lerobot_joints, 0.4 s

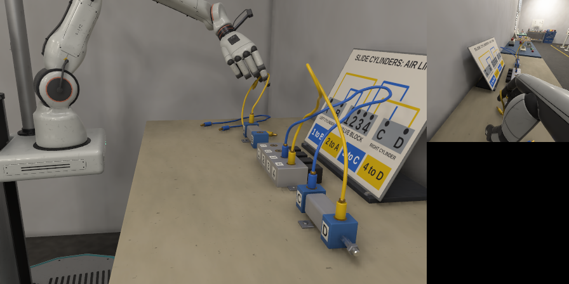R joints -16 20 89 153 -82 -13, 731 -1 181, 52 -7 -85, -15 -99 -1, 46, tips 22 21 175, 21 117 178, 9 62 106, -14 57 94, -30 56 85. Torso joints 447. Base. Camera 244 -1207 332, 24 93 -28, 97 -25 0
{"j1.pos": -15.7, "j2.pos": 20.2, "j3.pos": 89.5, "j4.pos": 153.2, "j5.pos": -81.6, "j6.pos": -12.7, "grip.pos": 34, "thumb_x.pos": 21.6, "thumb_y.pos": 21.5, "thumb_z.pos": 175.2, "index_x.pos": 20.8, "index_y.pos": 116.7, "index_z.pos": 178.5, "middle_x.pos": 8.7, "middle_y.pos": 61.6, "middle_z.pos": 105.5, "ring_x.pos": -14.0, "ring_y.pos": 57.2, "ring_z.pos": 93.5, "little_x.pos": -30.3, "little_y.pos": 55.7, "little_z.pos": 84.6, "t1.pos": 447.0, "forward.pos": 0.0, "left.pos": 0.0, "turn_left.pos": 0.0}

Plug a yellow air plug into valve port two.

{"j1.pos": -16.0, "j2.pos": 19.4, "j3.pos": 90.3, "j4.pos": 152.8, "j5.pos": -81.9, "j6.pos": -12.7, "grip.pos": 41, "thumb_x.pos": 21.5, "thumb_y.pos": 10.1, "thumb_z.pos": 177.3, "index_x.pos": 23.2, "index_y.pos": 122.8, "index_z.pos": 179.1, "middle_x.pos": 8.7, "middle_y.pos": 61.6, "middle_z.pos": 105.7, "ring_x.pos": -14.1, "ring_y.pos": 57.4, "ring_z.pos": 93.7, "little_x.pos": -30.0, "little_y.pos": 55.7, "little_z.pos": 85.1, "t1.pos": 447.2, "forward.pos": 0.1, "left.pos": 0.1, "turn_left.pos": 0.0}
